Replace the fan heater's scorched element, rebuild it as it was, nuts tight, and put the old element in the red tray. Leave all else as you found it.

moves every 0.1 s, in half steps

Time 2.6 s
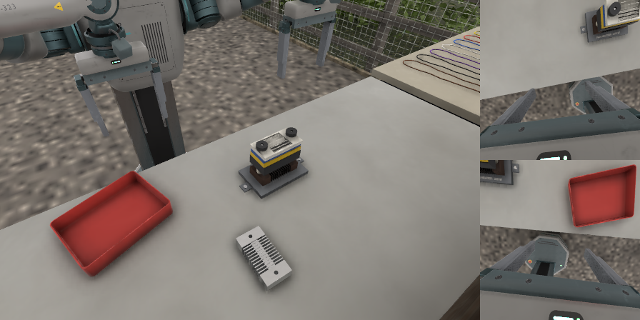C543 R437591381500600500413500451128e363527340 L543584431500600500413500450128e572531510

R498498501500500500484 L498498501500500500495
R509496496500514500500 L496498493500516500500
R530494487500534500460 L493500479500538500490
R561490475500562500472 L488500459500572500500
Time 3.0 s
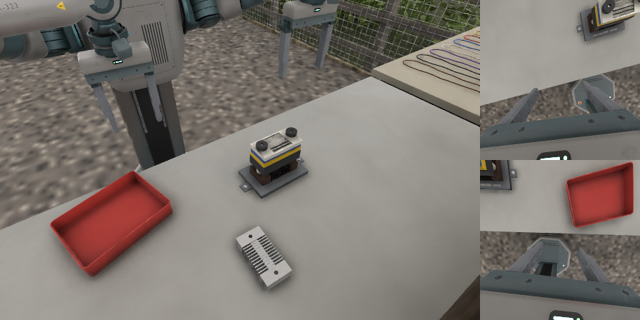C543 R439591380500600500410500456088e364527340 L542584430500600500410500456113e572531509

R587486463500588500469 L485502440500600500491
R603484455498606499500 L482502429500622500500e500492423
R610482453498614499488 L479502424498632499491e497492418
R600484459498604499500 L478502421498636499500e495494418
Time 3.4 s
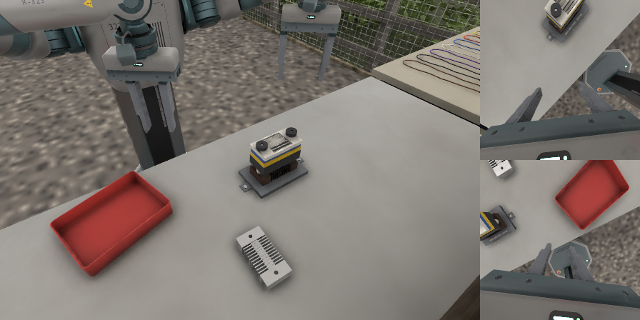C543 R456589372499600500401499514045e375522342 L540584419500600501403499523095e572530498

R582486466499586498500 L478502421498638499491e494502415
R554490477499558498500 L478502421498638499500e492504415
R528494487499532498500 L478504421498638499490e490508414
L478502421498638499500e490510416
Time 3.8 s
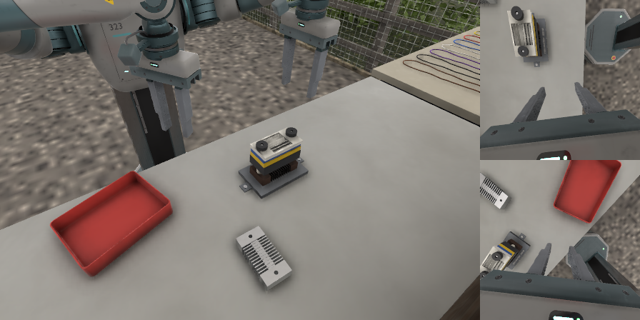C543 R465587369500600500410499545045e383519345 L537585406500600500445499583076e570530485

L478502421498638499491e488514416
L480502422498640499500e485516417
L480504422498640499491e481516416
L480504422498640499500e479516418
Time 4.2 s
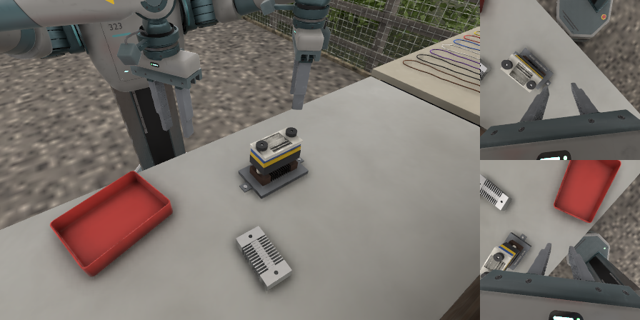C543 R465587368500600500411500545045e384519345 L534586394499600500518500598058e568532472

L480504422498638499491e477518417
L480502422498638499500e474516418
L479502424498636499496
L481502431498622499500
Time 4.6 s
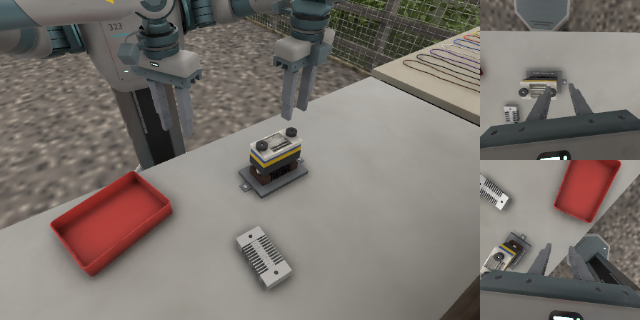C543 R465587368500600500411500545045e384519345 L531587383499600500574500567045e564534460

L484502444498600499500
L489500464498568499500
L493500481
L496498493
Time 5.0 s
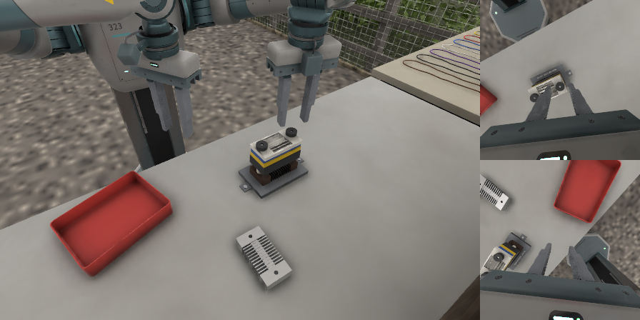C543 R465587368500600500411500545045e383519345 L529587375500600500596500527045e561536453

L498498499500504500500
hold
hold
L498498501
hold
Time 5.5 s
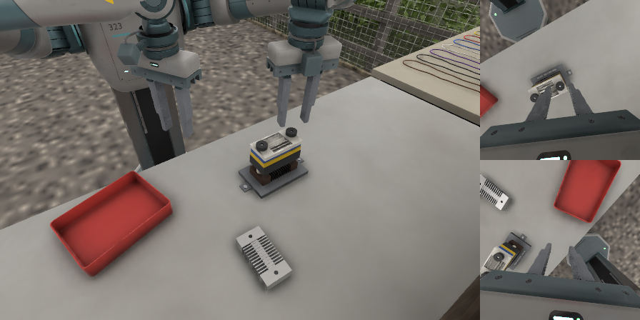C543 R465587368500600500411500545045e383519345 L529587375499600500597500526045e561536452

hold
hold
R498498501 L496496501
R495498503 L495496503
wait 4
